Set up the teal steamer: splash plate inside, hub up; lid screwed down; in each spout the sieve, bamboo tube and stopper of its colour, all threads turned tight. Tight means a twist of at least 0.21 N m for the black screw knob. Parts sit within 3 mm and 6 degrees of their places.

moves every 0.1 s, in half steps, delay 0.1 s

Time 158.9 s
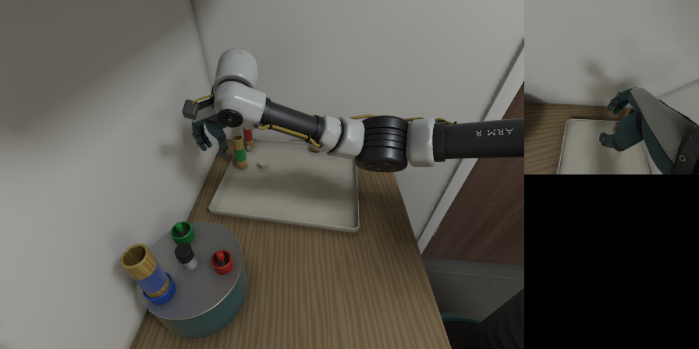C542 R462596383500600500423500564046t515516625i524577625m506577625r490540566l478539559e553583355

R528520608502514501500
R523516589502512501500
R521514573502510499500
R517510556500508500500
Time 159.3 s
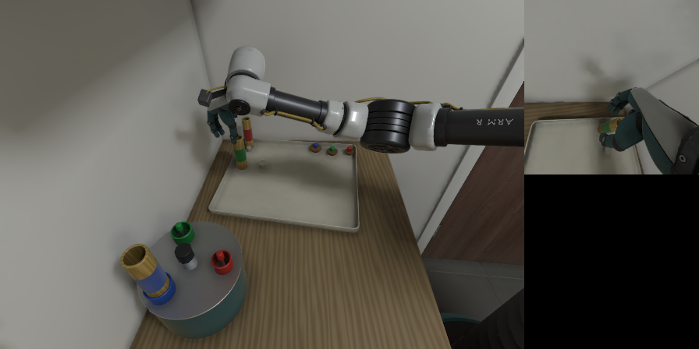C542 R466601403500600500429500570046t515516625i524577625m506577625r490540566l478539559e558579365

R517510547500506500500
R514510546501506502500
R516512545500506500500
R515516542500506500500
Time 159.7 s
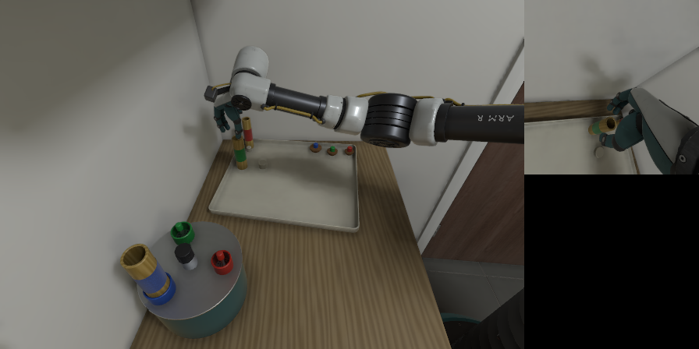C542 R468603412500600500432500573046t515516625i524577625m506577625r490540566l478539559e559577367

R514520538502506499500
R511524528
R508524516
R507516504501502502500
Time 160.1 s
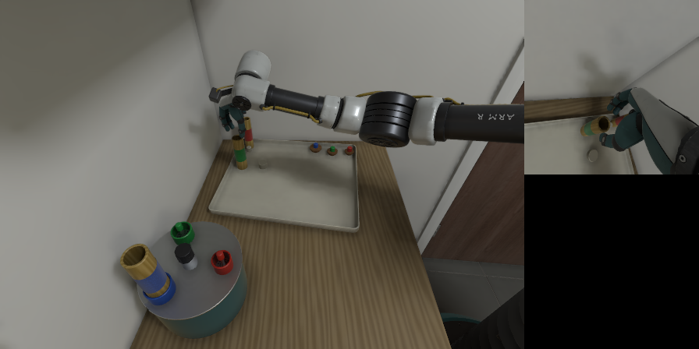C542 R469608419500600500434500575046t515516625i524577625m506577625r490540566l478539559e558576366

hold
hold
hold
hold
hold
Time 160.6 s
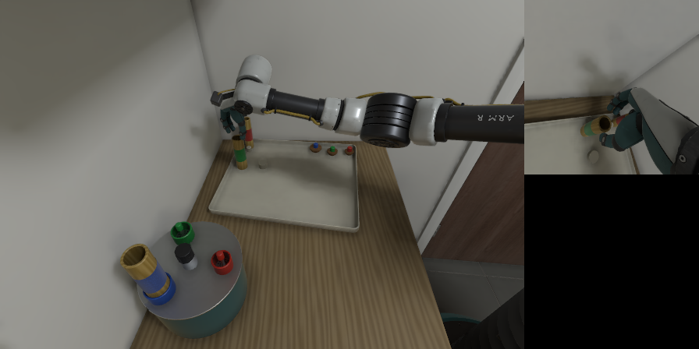C542 R469610420500600500435500576046t515516625i524577625m506577625r490540566l478539559e558577367

hold
R507496496
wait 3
R506504498
R506516498
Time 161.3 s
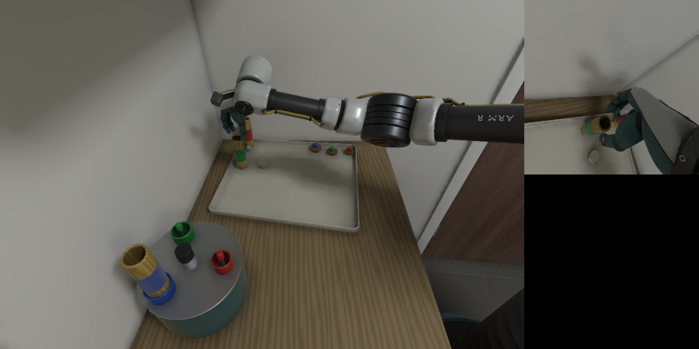C542 R470610420500600500435500576046t515516625i524577625m506577625r490540566l478539559e559577367

R505526497
R505526497498500501500t500505500i500495500m500495500
R505524497
R506518498t500505500i500495500m500495500
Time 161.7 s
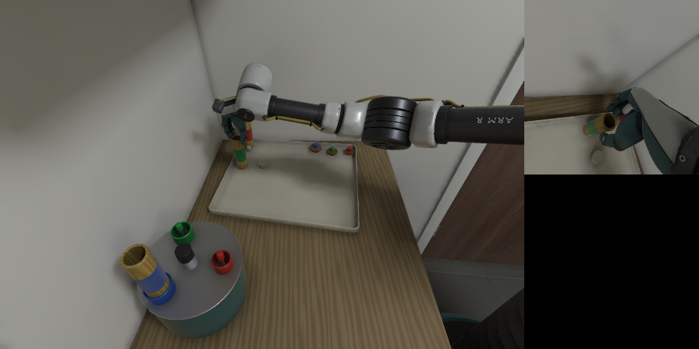C542 R469615420500600500435500576041t515519625i524574625m506574625r490540566l478539559e559578367

R506510498t500505500i500495500m500495500
R506502498t500505500i500495500m500495500
Rt500505500i500495500m500495500
Rt500503499i500499499m500499499
Rt501508498i499497499m500498499r500500499l501500499
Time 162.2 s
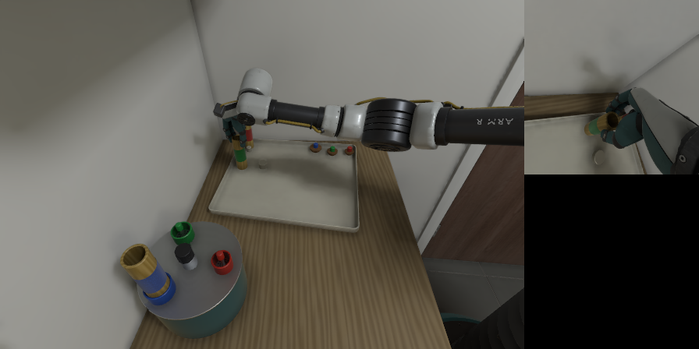C542 R469618420500600500435500576031t515523625i524569626m506569626r490540566l478539559e559579366

Rt501513497i499495499m500495498r500500497l501500497
Rt501514497i499493499m500494498
Rm500493498r500500497l501500497
Ri499493498r500500497
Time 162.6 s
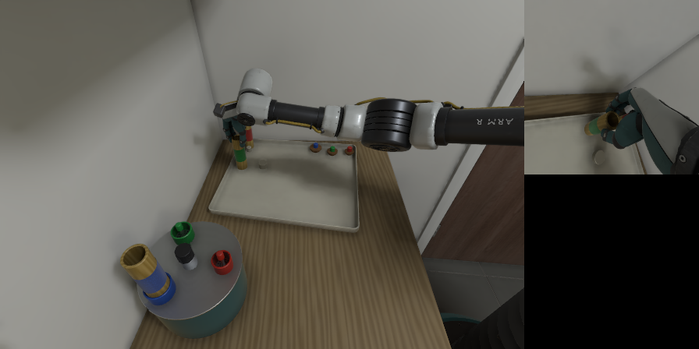C542 R469618420500600500435500576029t515524624i524569626m506569625r490540563l479539557e559579366

Rr500500497l501501498
Rr500500497l500500498
R508486498
R508472498502500499500r500501497l500500498
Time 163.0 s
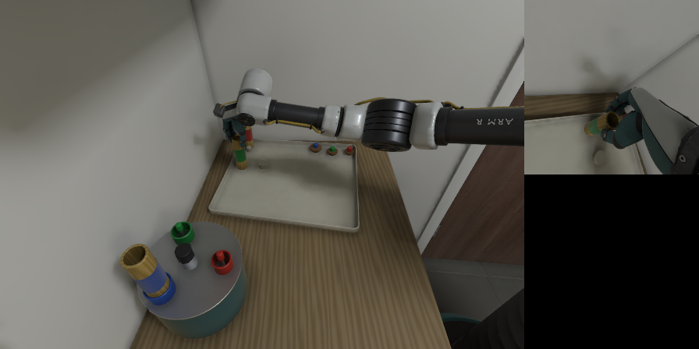C542 R469618420500600500435500576029t515524624i524568625m506568625r490540560l479540554e559579366

R507456494
R505448488502498499500
R502448477r499501499l500501499
R499454463500498500500
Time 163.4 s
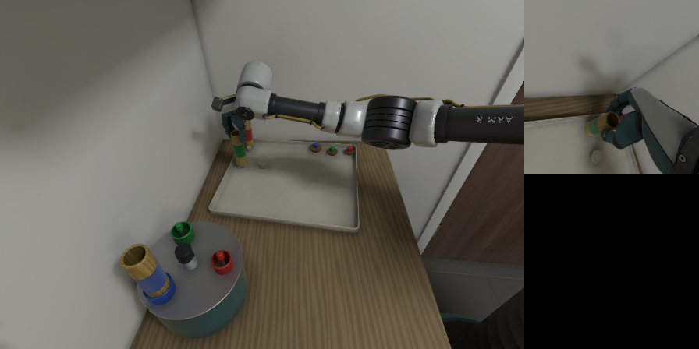C542 R469612419500600501435500576029t515524624i524568625m506568625r491541557l479540552e559578367

R494460452500498500500
R492464446500496500500r500501499l500501499
R489462435498496501500
R486458421498494501500
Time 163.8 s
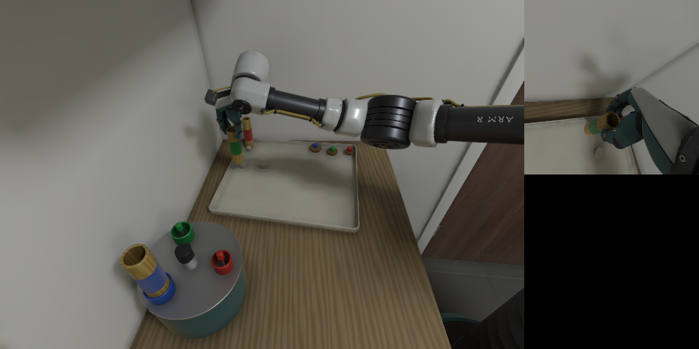C542 R468605411500600501433500575029t515524624i524568625m506568625r490542557l478541551e559578366

R482454408500494500500
R481454395500494500500
R479452388500494500500
R476452386500494500500
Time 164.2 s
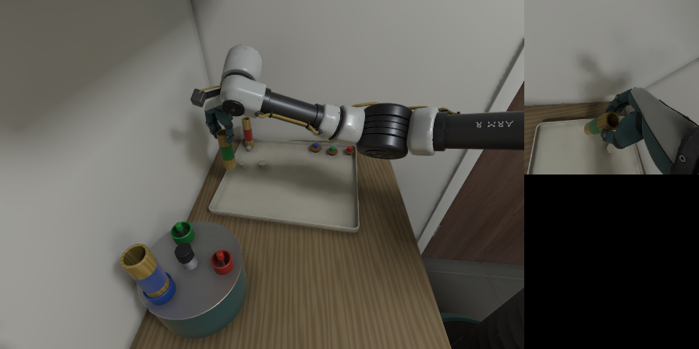C542 R464597395500600501431500572029t515524624i524568625m506568625r490542556l478541551e554580360

R476450386500494500500
R476450386500494500500
R476450386500494500500
R475452389500494500500
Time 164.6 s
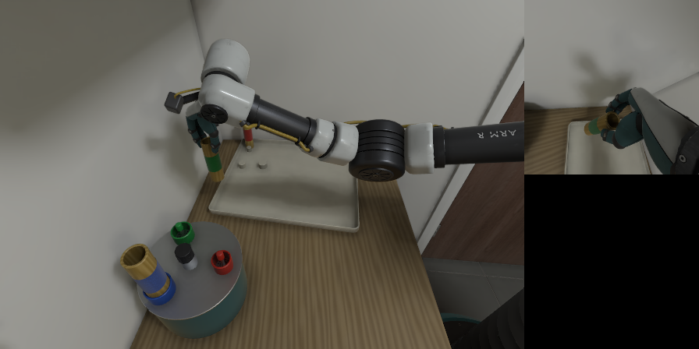C542 R459589374500600501428500569029t515524624i524568625m506568625r490542556l478541551e546580345

R475452389500494500500
R477452388500492500500
R478456394
R482462406500494500500
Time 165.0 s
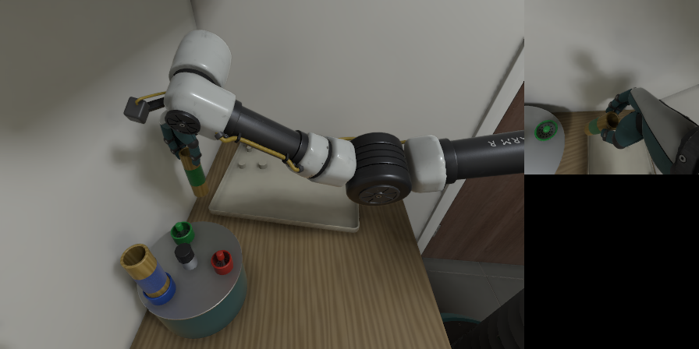C542 R454581353500600501425500566029t515524624i524568625m506568625r490542556l478541551e540575328

R484472424
R488478439500496500500
R491486449
R492494454498498501500
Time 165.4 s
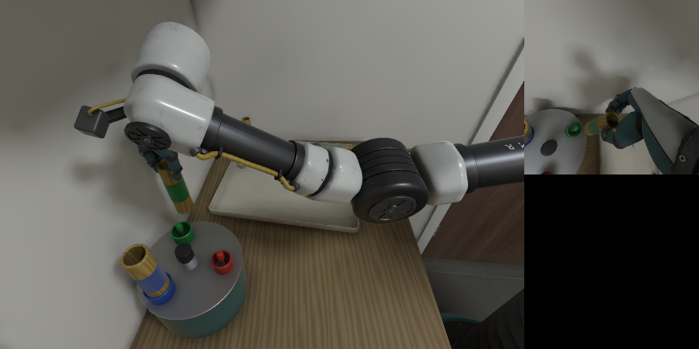C542 R450575338500600501423500564029t515524624i524568625m506568625r490542556l478541551e537569315

R494508462498498501500t500513497r500501500
R498522478
R502532491
R504534499
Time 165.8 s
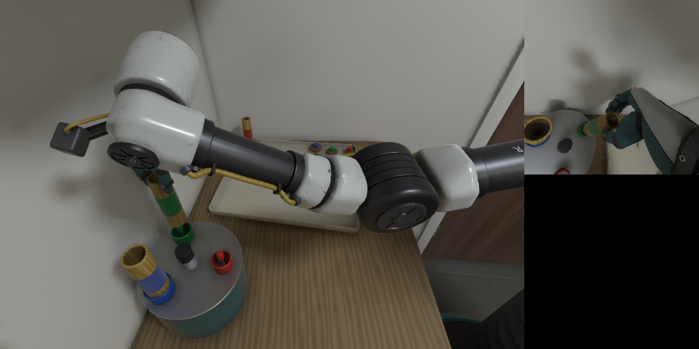C542 R448577331500600500423500563029t515524624i524568625m506568625r490543556l478541551e537568311

R504524499
R504510499
hold
R504496499
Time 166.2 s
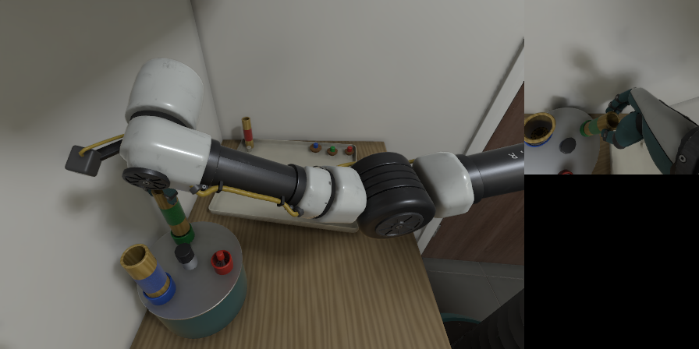C542 R448582330500600500423500563029t515524624i524568625m506568625r490543556l478541551e538572312

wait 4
R502496501
hold
hold
R504494499
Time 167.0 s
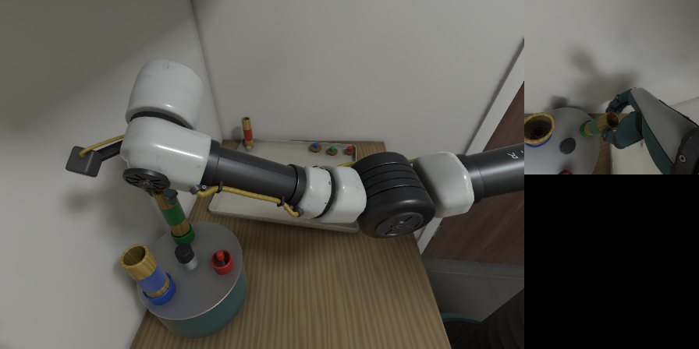C542 R448583331500600500423500563029t515524624i524568625m506568625r490543556l478541551e538572312

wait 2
R502496501
R501498502
R501502502
R502506499
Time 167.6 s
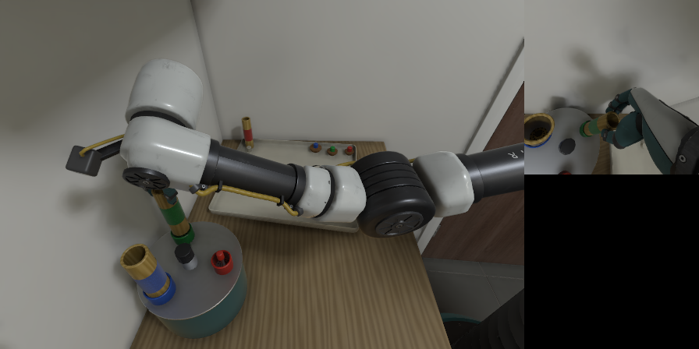C542 R448583331500600500423500563029t515524624i524568625m506568625r490543556l478541551e538572312

R502510499
R504510499
R504510499
R504508499
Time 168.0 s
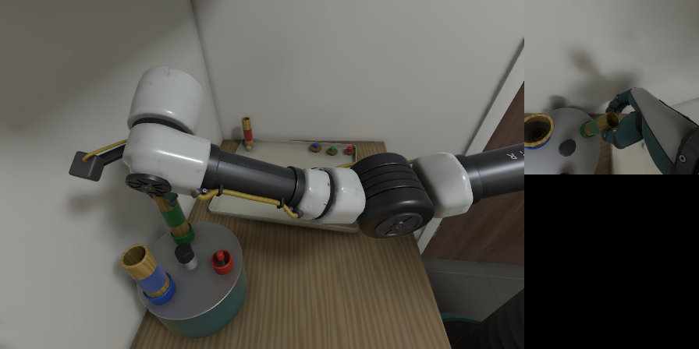C542 R447585331500600500423500563029t515524624i524568625m506568625r490543556l478541551e538573313

R504508499
R504508499
R504510499
R504508499
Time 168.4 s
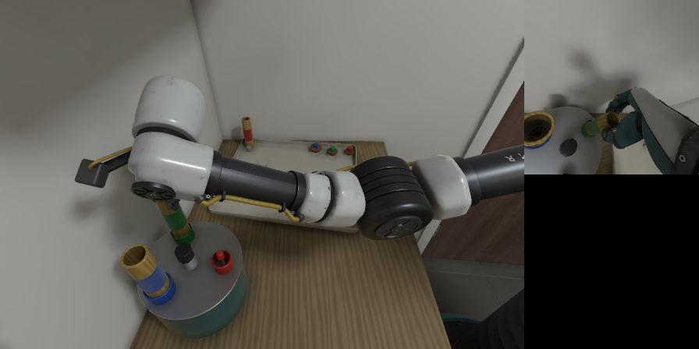C542 R447588331500600500422500563029t515524624i524568625m506568625r490543556l478541551e539575313

R504504499
hold
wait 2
Rt500507499i500497500m500497499
R504494499t501500500i500499500m500499500
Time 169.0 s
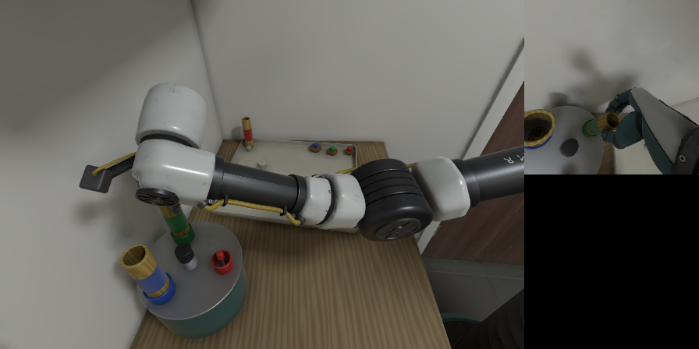C542 R447589331500600500423500563029t515524624i524568625m506568625r490543556l478541551e539576313

R504492499t500498500i500502500m500502500
R504490499t500496500i500504500m500504500
R504480499t500494500i500508500m500508500r500499502l500499501
R504470499r500500504l500498505
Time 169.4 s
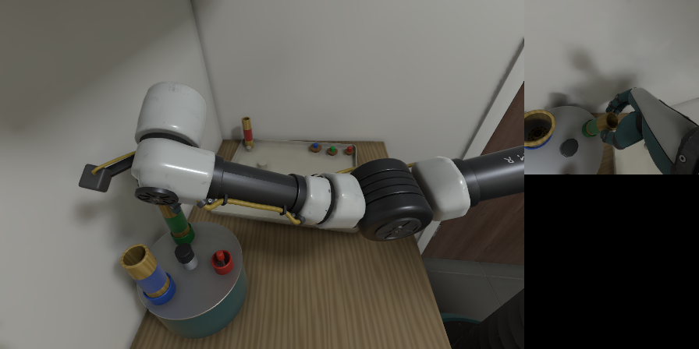C542 R447589331500600500423500563034t515521625i524570625m506571625r490543556l478541551e539576313

R508454498502498499500r500498506l500499504
R516448498500496500500t500508500i500494500m500495500r500498508l501499507
R536450495500492500500t500507500i500494500m500491500
R561466495500488500500t500507500i500494500m500495500
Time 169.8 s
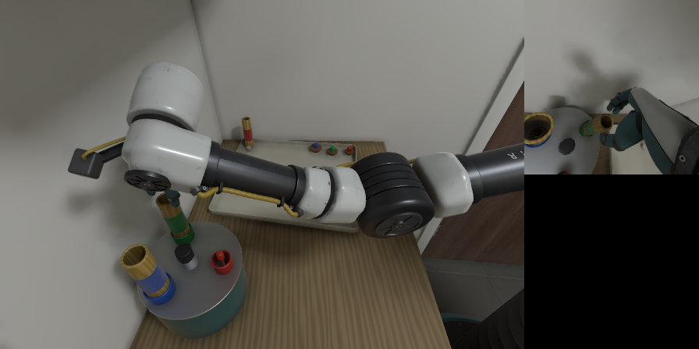C542 R448582331500600500422500562042t515518625i524575626m506576625r490541563l478540556e538572312

R582496491500482500500t500504500i500495500m500495500
R594522490500480500500t500505499i499497499m500498499
R593550490500478500500t500502500i499498500m500499500
R582566491500480500500t500506498i499497499m500497499r500500499l500500499
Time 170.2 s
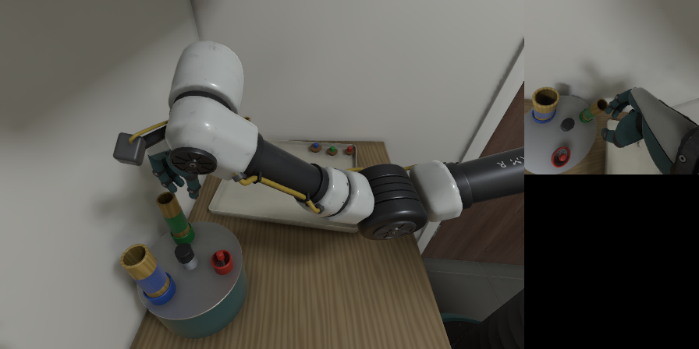C542 R461580330500600500416500554026t515526625i524568625m506568625r490540566l479539559e542584319

R564566493499482498500t500501500i501500500m500499500r500499500l501500500
R548558496499486498500t500499500i501500500r500499500l500500501
R534550497499488498500r500500501l500500501
R526546495499490498500
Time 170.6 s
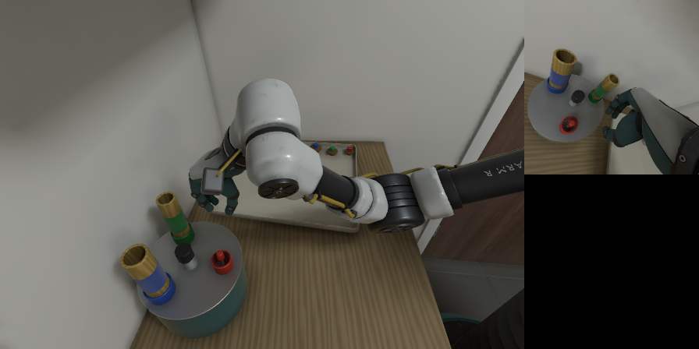C542 R473592328500600501410499544023t515529624i524566625m506567625r490540566l479539559e552599331

R518538497500492500500
R514532498500492500500
R508520500r500500499
hold
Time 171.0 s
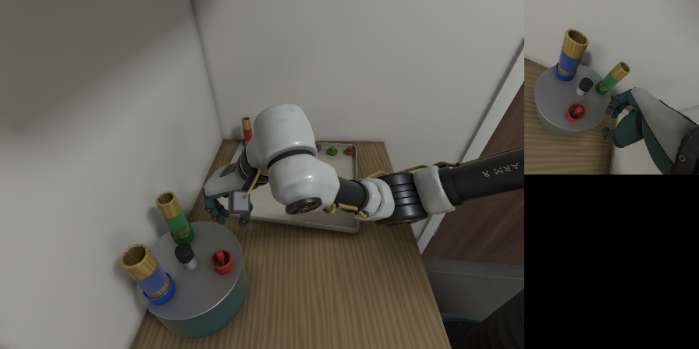C542 R477601328500600501408500539024t515527624i524567625m506567625r490540567l479539560e558604338

hold
hold
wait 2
R501496498
hold
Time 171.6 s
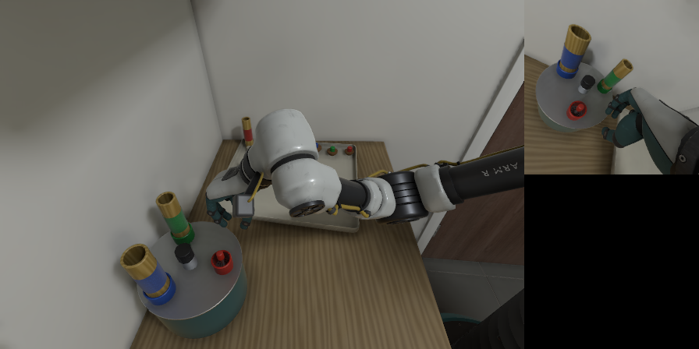C542 R477602328500600500407500538024t515527624i524567625m506567625r490540566l479539560e559605339

hold
hold
hold
B499499494
B498497482
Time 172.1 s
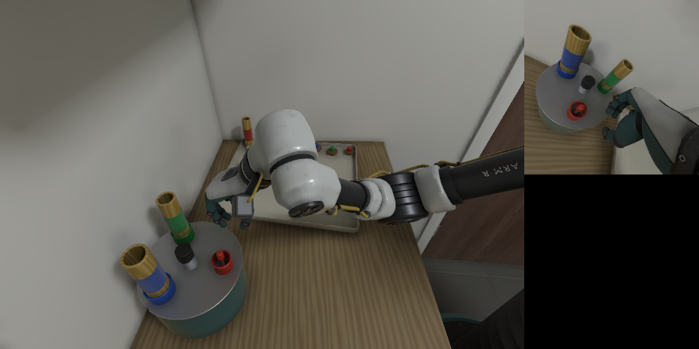C542 R477602328500600500407500538024t515527624i524567625m506567625r490540566l479539560e559605339

B496495467
B494494454
B492492443
B490491433
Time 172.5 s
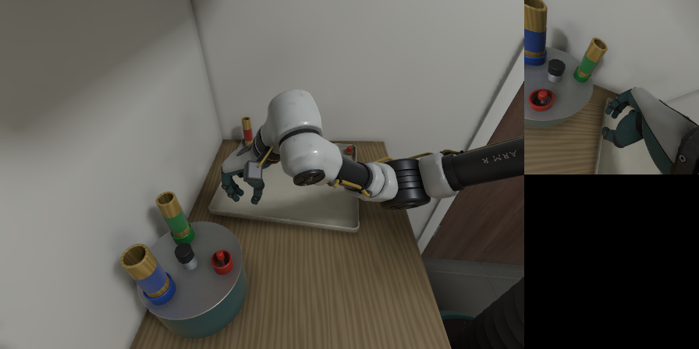C542 R484602348500600500412500547024t515527624i524567625m506567625r490540566l479539560e565605348

B489489425
B489489421
B489489423
B489490423
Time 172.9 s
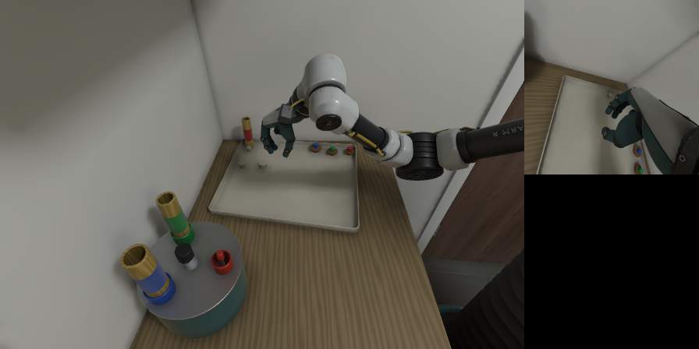C542 R504602388500600500424500565024t515527624i524567625m506567625r490540566l479539560e582605370

B490490429
B491491435
B493492446
B495494459
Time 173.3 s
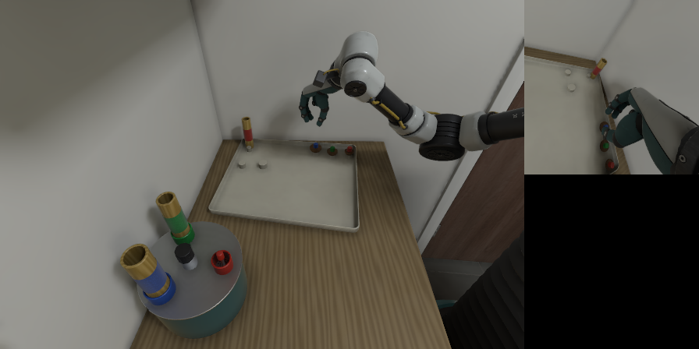C542 R531602419500600500438500579024t515527624i524567625m506567625r490540566l479539560e605605387

B496496472
B498499486
hold
hold
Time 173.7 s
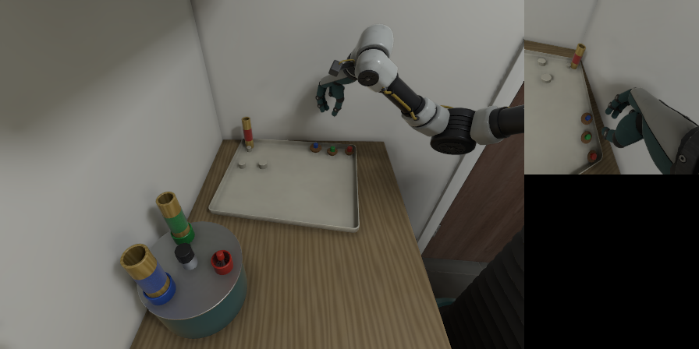C542 R541602429500600500444500583024t515527624i524567625m506567625r490540566l479539560e615605392

hold
hold
hold
hold
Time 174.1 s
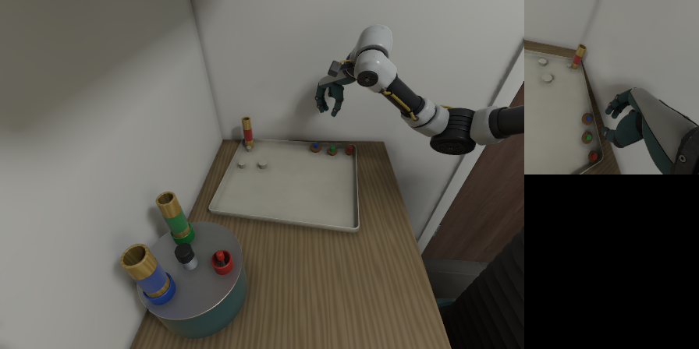C542 R541602429500600500444500583024t515527624i524567625m506567625r490540566l479539560e615605392

hold
R504508498500496500500
R507524498500492500500
R514546499500486500500
R517562499500482500500
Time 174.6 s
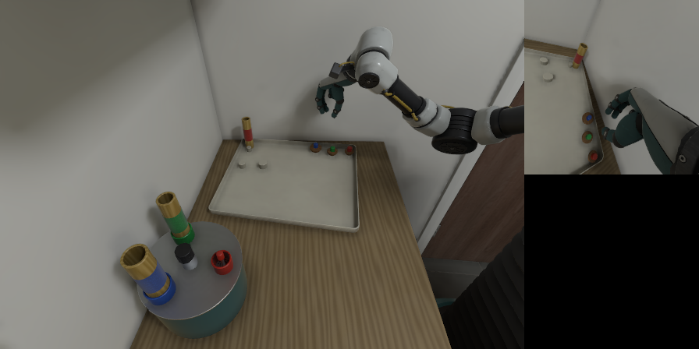C542 R541604429500600500442500581024t515527624i524567625m506567625r490540566l479539560e617605393

R520574499500478500500
R518578498499478501500
R515570498499480501500
R513558498499482501500
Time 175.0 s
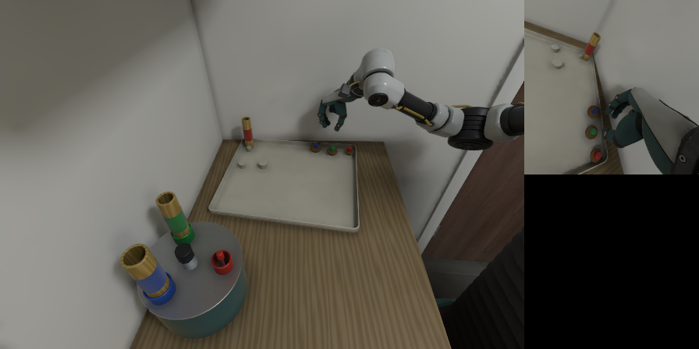C542 R544618429501600500432500573024t515527624i524567625m506567625r490540566l479539560e631607398

R510546498500486500500
R508542497500488500500
R507536498501492501500
R504528498501494501500
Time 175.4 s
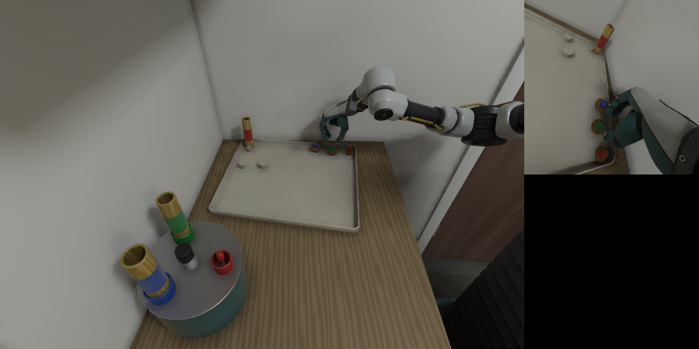C542 R546628429500600500425500566024t515527624i524567625m506567625r490540566l479539560e640608400

R501516499
hold
R501498499
hold
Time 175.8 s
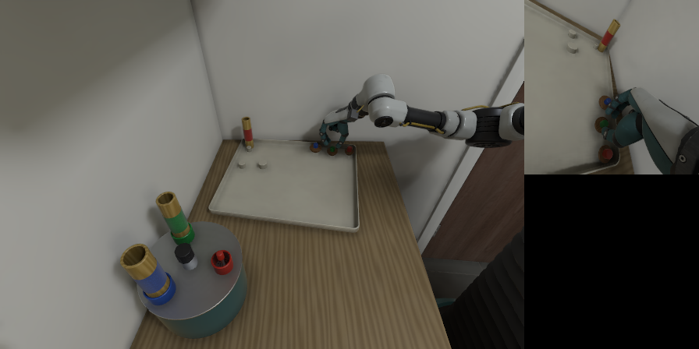C542 R547633429500600500423500564024t515527624i524567625m506567625r490540566l479539560e642609400

hold
R503506497
R503514497t500504500i500496500m500496500
R503520497497500500500
R501518499t500504500i499496500m500496500
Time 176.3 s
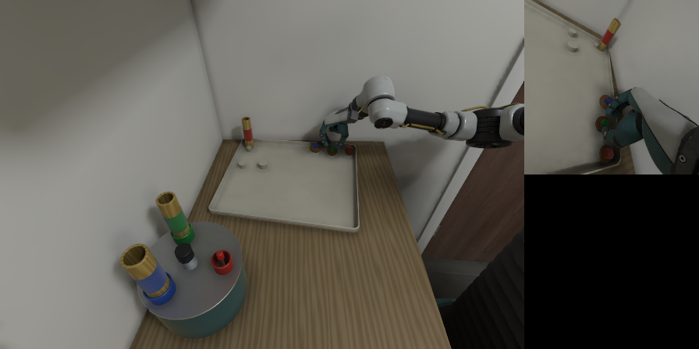C542 R547634429500600500423500564023t515528624i524566625m506566625r490540566l479539560e642609399

Rt500503500i499496500m500496500
Rt500503500i500496500m500496500
R501496499t500503500i500496500m500496500
Rt500503500i500496500m500496500
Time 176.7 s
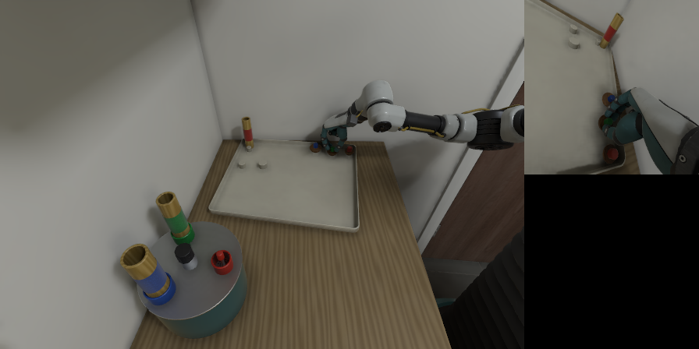C542 R547637429500600499423501564012t515533624i523560625m506560625r490540566l479539560e643610398

Rt499499500i500495500m500501500
Ri500495500m500501500
Rt500505499i500499499m500498499l500500499
Rt501511497i499499498m500495498r500500498l500500497
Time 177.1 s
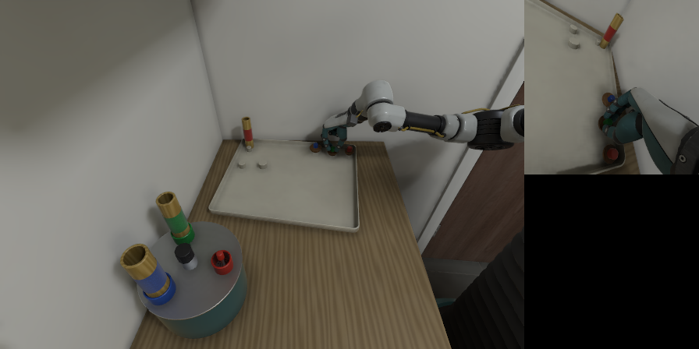C542 R547637429500600499423500564010t515532624i524556626m506560625r490540566l479539560e643610398

Rt501507498i499501499m500497499r500500497
Rt501506498i499499499m500497499r500500497l501500497
Rt501506498i499497499m500496498r500500497
R501488499503500500500t501507498r500500497l501501498
